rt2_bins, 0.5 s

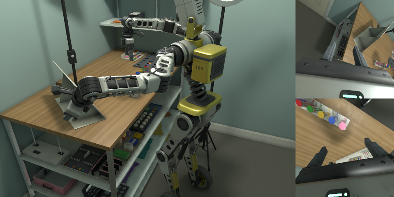R 424 132 1098, 0 0 -100, -87 49 0, 110. L 66 757 1125, 71 4 -70, 45 -80 41, 50. Base. Camera -672 1101 1606, 60 -63 -49, -72 -69 0

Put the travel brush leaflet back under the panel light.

0 128 128 128 128 128 128 0 128 128 128 128 128 128 138 128 128 65
